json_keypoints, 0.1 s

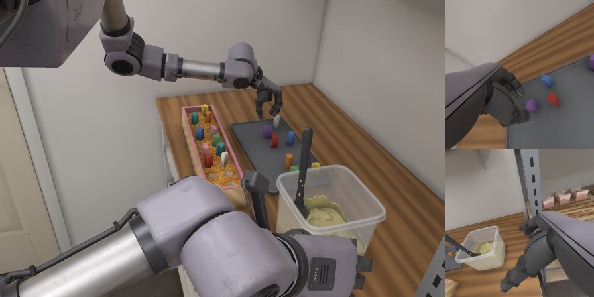R 393 -232 297, 4 73 -68, 99 -12 -7, 96, tips 15 -12 123, 26 105 124, 5 106 125, -16 106 122, -40 102 103. L 444 493 102, -1 0 -100, -86 -50 0, 34, tips 15 -22 124, 23 -72 125, 5 -72 126, -11 -40 66, -27 -37 59. Base. Camera 255 -588 698, 4 83 -56, 100 -3 3
{"right": {"points": [388.1, -319.6, 378.3, 335.8, -224.6, 300.9, 450.6, -239.0, 292.6], "thumb": [15.1, -12.1, 123.1], "index": [25.9, 105.4, 124.4], "middle": [5.0, 106.3, 125.3], "ring": [-16.1, 106.2, 121.7], "little": [-39.7, 102.0, 103.2]}, "left": {"points": [444.9, 492.7, 222.4, 420.8, 479.1, 102.5, 467.8, 506.4, 102.3], "thumb": [14.7, -22.4, 124.4], "index": [22.7, -71.6, 125.4], "middle": [5.0, -71.8, 125.7], "ring": [-11.3, -40.2, 66.0], "little": [-27.0, -37.3, 59.1]}, "base": [0.0, 0.0, 0.000]}

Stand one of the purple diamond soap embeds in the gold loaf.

{"right": {"points": [387.8, -320.2, 378.6, 335.3, -225.2, 301.2, 450.1, -239.5, 292.8], "thumb": [15.0, -12.0, 123.1]}, "left": {"points": [455.2, 495.2, 195.7, 431.5, 482.5, 75.6, 479.6, 508.3, 75.8], "thumb": [14.7, -22.5, 124.4], "index": [22.8, -71.6, 125.4], "ring": [-11.4, -40.3, 65.5], "little": [-27.3, -37.3, 59.2]}, "base": [0.1, 0.0, 0.000]}
